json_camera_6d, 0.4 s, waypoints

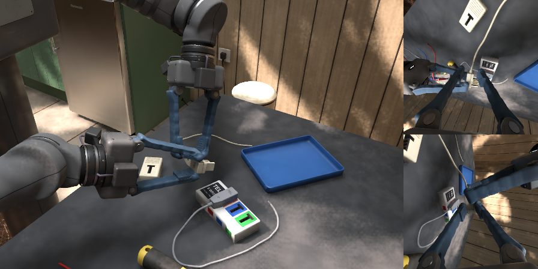R -19 54 653, 86 4 50, 21 -93 -29, 21. L -23 30 689, -9 99 7, 86 4 50, 34. Camera 535, 1 -82 -57
{"right": {"position": [-0.019, 0.054, 0.653], "rotation": [-0.461, -0.354, 0.814, 0.207, -0.935, -0.289], "gripper": 0.021}, "left": {"position": [-0.023, 0.030, 0.689], "rotation": [-0.496, -0.105, 0.862, 0.864, 0.039, 0.502], "gripper": 0.034}}

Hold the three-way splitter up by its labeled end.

{"right": {"position": [-0.027, 0.065, 0.637], "rotation": [-0.491, -0.330, 0.806, 0.236, -0.941, -0.241], "gripper": 0.000}, "left": {"position": [-0.008, -0.023, 0.696], "rotation": [-0.496, -0.103, 0.862, 0.868, -0.050, 0.493], "gripper": 0.074}}
